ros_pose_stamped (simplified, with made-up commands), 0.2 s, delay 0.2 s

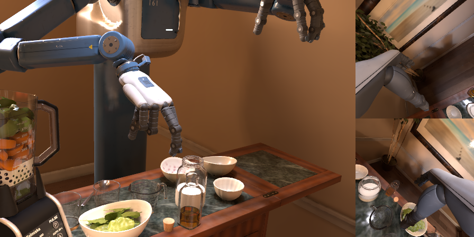R 672 -356 1174, 3 0 -100, 97 23 3, 136, tips 21 -16 175, 33 148 177, 9 149 178, -14 57 94, -30 55 85. L 819 -50 1486, 0 0 -100, -100 0 0, 136, tips 21 15 175, 30 -149 177, 6 -149 178, -18 -150 173, -40 -147 146. Camera 1509 -935 1551, -75 59 -29, 60 79 6
right_pose: {position: {x: 0.6720, y: -0.3556, z: 1.1742}, orientation: {x: 0.621, y: 0.784, z: 0.009, w: 0.013}}
right_gripper: {position: 0.1363}
right_thumb: {thumb_x: 0.0213, thumb_y: -0.0158, thumb_z: 0.1752}
right_index: {index_x: 0.0331, index_y: 0.1483, index_z: 0.1770}
right_middle: {middle_x: 0.0090, middle_y: 0.1491, middle_z: 0.1780}
right_ring: {ring_x: -0.0139, ring_y: 0.0574, ring_z: 0.0941}
right_little: {little_x: -0.0304, little_y: 0.0551, little_z: 0.0851}
left_pose: {position: {x: 0.8190, y: -0.0496, z: 1.4858}, orientation: {x: -0.707, y: 0.707, z: 0.002, w: 0.000}}
left_gripper: {position: 0.1363}
left_thumb: {thumb_x: 0.0215, thumb_y: 0.0155, thumb_z: 0.1753}
left_index: {index_x: 0.0299, index_y: -0.1485, index_z: 0.1769}
left_middle: {middle_x: 0.0057, middle_y: -0.1491, middle_z: 0.1779}
left_ring: {ring_x: -0.0177, ring_y: -0.1499, ring_z: 0.1726}
left_little: {little_x: -0.0398, little_y: -0.1471, little_z: 0.1458}

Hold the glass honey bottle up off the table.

right_pose: {position: {x: 0.6809, y: -0.3250, z: 1.1503}, orientation: {x: 0.614, y: 0.789, z: 0.005, w: 0.008}}
right_thumb: {thumb_x: 0.0212, thumb_y: -0.0155, thumb_z: 0.1753}
right_index: {index_x: 0.0332, index_y: 0.1484, index_z: 0.1770}
right_middle: {middle_x: 0.0086, middle_y: 0.1492, middle_z: 0.1779}
right_little: {little_x: -0.0301, little_y: 0.0547, little_z: 0.0846}
left_pose: {position: {x: 0.8191, y: -0.0496, z: 1.4859}, orientation: {x: -0.707, y: 0.707, z: 0.001, w: 0.000}}
